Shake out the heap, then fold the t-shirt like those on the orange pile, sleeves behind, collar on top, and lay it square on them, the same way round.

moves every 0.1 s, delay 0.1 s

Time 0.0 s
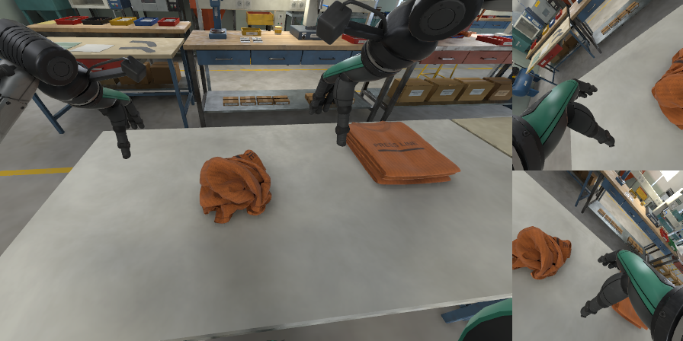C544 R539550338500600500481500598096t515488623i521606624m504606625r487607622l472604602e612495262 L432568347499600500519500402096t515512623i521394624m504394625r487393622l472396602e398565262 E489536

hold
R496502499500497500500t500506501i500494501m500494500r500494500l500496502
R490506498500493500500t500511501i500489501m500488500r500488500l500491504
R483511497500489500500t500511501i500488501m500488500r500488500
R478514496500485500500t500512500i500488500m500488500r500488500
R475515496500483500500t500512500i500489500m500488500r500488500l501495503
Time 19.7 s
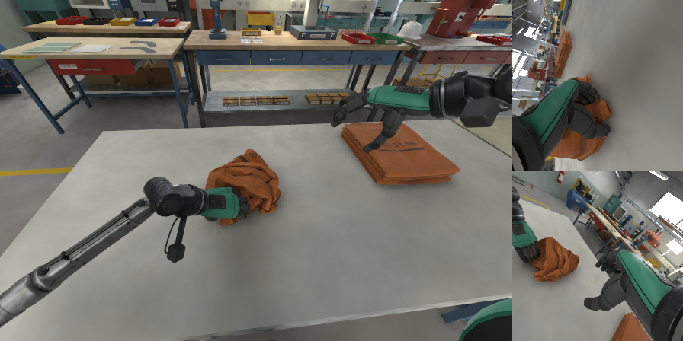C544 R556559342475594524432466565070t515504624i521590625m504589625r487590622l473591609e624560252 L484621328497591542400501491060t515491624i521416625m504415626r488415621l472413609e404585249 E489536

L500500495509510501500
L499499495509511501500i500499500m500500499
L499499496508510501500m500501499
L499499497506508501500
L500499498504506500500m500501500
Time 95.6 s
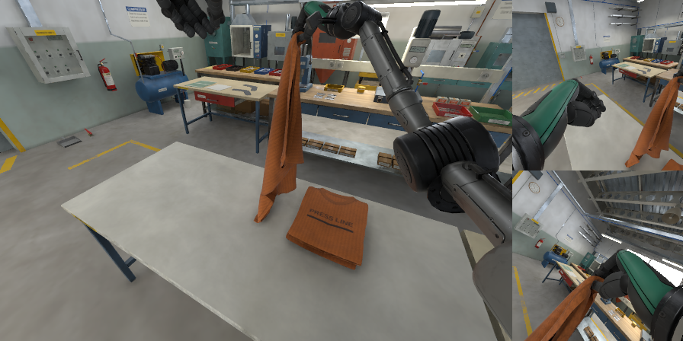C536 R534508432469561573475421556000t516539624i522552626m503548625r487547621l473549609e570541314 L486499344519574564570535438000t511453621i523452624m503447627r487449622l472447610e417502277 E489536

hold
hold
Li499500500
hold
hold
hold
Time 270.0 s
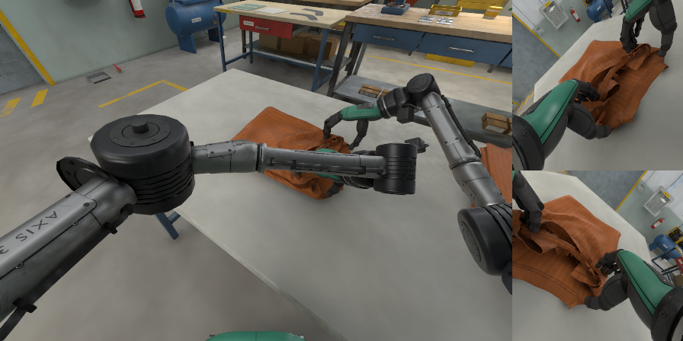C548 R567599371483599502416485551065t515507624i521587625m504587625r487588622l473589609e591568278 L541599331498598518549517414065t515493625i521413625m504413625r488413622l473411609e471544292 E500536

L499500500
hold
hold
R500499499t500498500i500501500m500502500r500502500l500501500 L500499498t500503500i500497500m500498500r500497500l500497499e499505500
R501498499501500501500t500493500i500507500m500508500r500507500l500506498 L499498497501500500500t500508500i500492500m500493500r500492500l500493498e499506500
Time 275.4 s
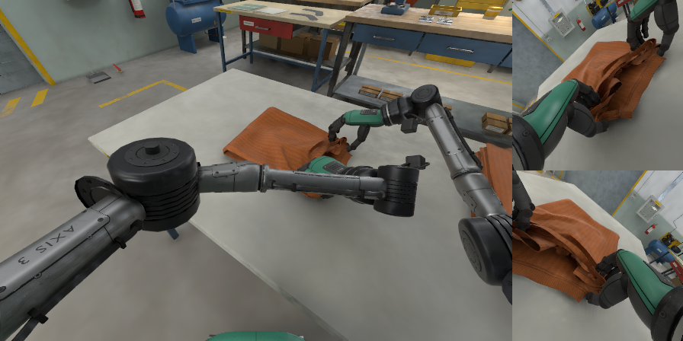C548 R567601370478597505416478551034t515517624i521566625m504566626r488567622l472568609e592571276 L540601330495597523548522415032t515480624i521434626m504433626r488431622l472435609e471551291 E500536

Rt500506500i500495500m500493499r500495500l500494500 Lt500495500i500507499m500506499r500506500l500505500
Rt500506500i500495500m500494499r500495500l500495500 Lt500495500i500507499m500507499r500506499l500505500
Rt500506500i500495500m500494500r500495500l500494500 Lt500494500i500506500m500506500r500506499l500505500
Rt500506500i500494500m500494500r500495500l500494500 Lt500494500i500505500m500506500r500506500l500505500
Rt500507500i500494500m500494500r500494500l500494500 Lt499494500i500506500m500506500r500505500l500505500
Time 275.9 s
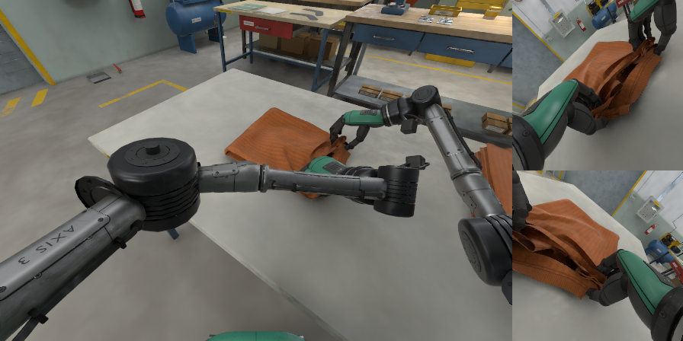C548 R567601370478597506417478551020t515524625i521559626m504559626r487560622l472560609e592571276 L540601330495597523548523415018t516474625i521441626m504440626r488439622l472443609e471551291 E500536

Rt500507500i500493500m500493499r500494500l500494500 Lt499493500i500507500m500507499r500506500l500505500
Rt500508500i500492499m500492499r500494500l500494500 Lt499492499i500507499m500503499r500507499l500506500
Rt500509499i500491498m501497498r500494499l500494500 Lt500491499i500509498
Rt500510498i499493498m501496498r500492499 Lt501487497i499509497m501505498r500509499
Rt502525492i498486495m501491496 Lt503471489i498517493m501510496
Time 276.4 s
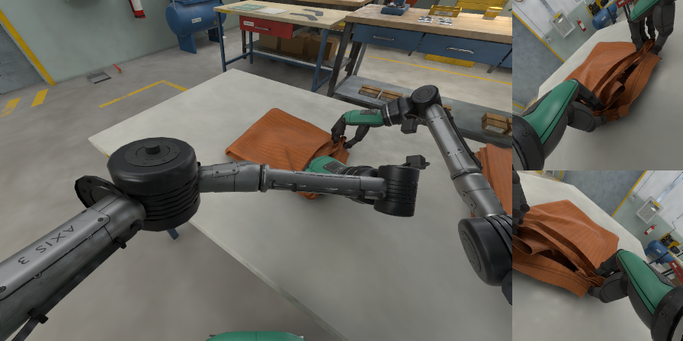C548 R567601370477597506417478550011t515528626i522554627m504554626r487552622l472550610e592571276 L540601330495597523548523415011t515471625i522446627m504443626r487445622l472451609e471551291 E500536

Rt504539483i497477490m501488495 Lt505456478i496526487m501515493
Rt506547474i497471485m501486493 Lt506454474i496527486m501514493r502508496
Lr502508496
Rt506545475i497471485m500486493 Lt505456475i496528486m500513494e499508498
R501505500t506545475 Lt505456475i496529485r501505498
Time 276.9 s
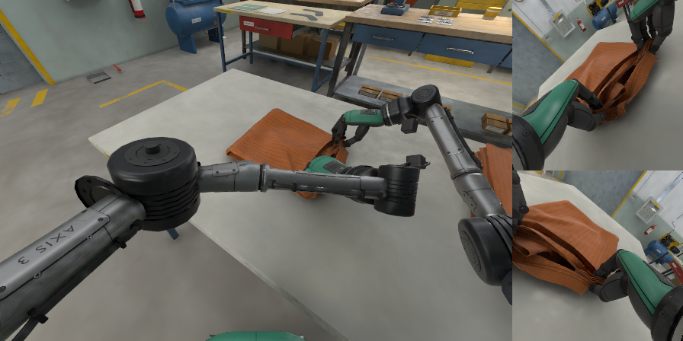C548 R567601370477597506417478550004t516534624i521553626m504552625r487549622l472549610e592571276 L540601330495597523548523415003t517465624i522447626m507447625r488452621l472451609e471552291 E500536

L500503500m499514494
Rm498485492 L500504500t505455474i496530484m502514493
R501506500
Lm503514493
L500504500t506454474
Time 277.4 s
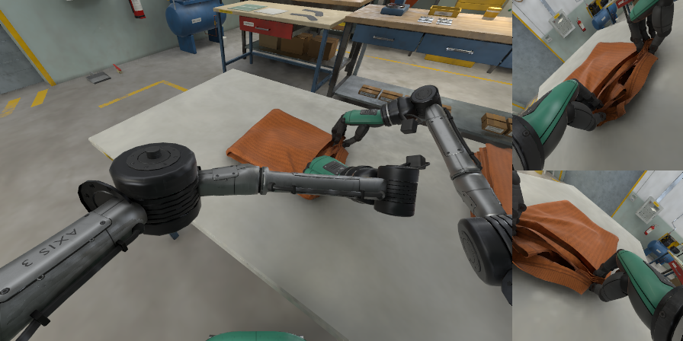C548 R567601370477597506417477550003t516534624i521553626m506552626r487549622l472549610e592571277 L540601330495597523548523415002t516466624i522448626m501449625r488453621l472451609e471553291 E500536

Rt506545474i497470484 L500505500
Lr501504498
R502507500
L500505500
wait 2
R501507501 L500506500
R501508501
hold
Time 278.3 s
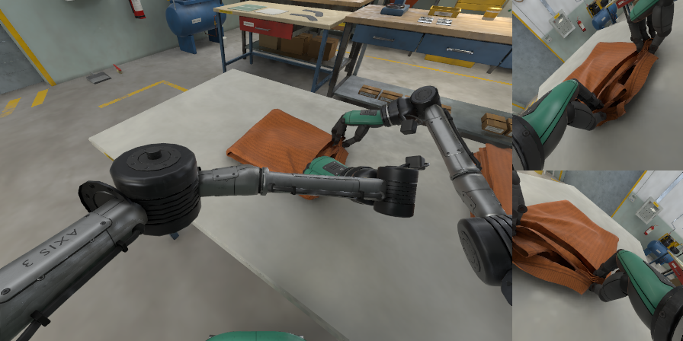C548 R567601371477597506417477550003t516534624i521553626m506552626r487549622l472549610e592571277 L540601330495597524548523415002t517465625i522447626m504448626r488453621l472451609e471553291 E500536

L500506500
R502508500
hold
R502509500 L500507500
hold
hold
R501510501
L500508500
hold
hold
hold
R502510500
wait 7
R501506501498501499500 L500504502498500499500
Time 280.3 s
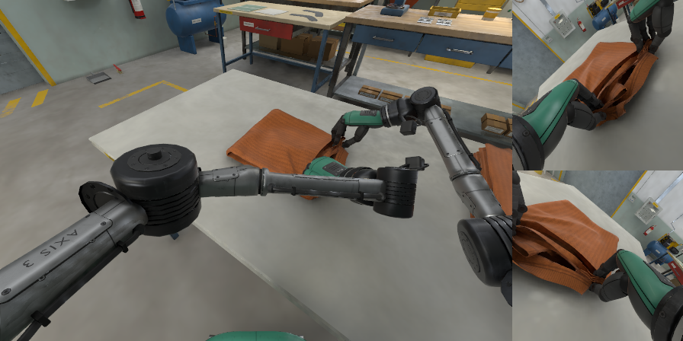C548 R567601371477597507417477550003t516534624i521553626m506552626r487549622l472549610e592571277 L540602330495597524548523415003t517466625i522447626m504448625r488453621l472451609e471553291 E500536

R500502501498502499500 L499499503
R500496502498502498500 L498493504498499499500
R499490502498502498500 L497487504498499499500
R497485502 L496484504
R496483502 L495483504
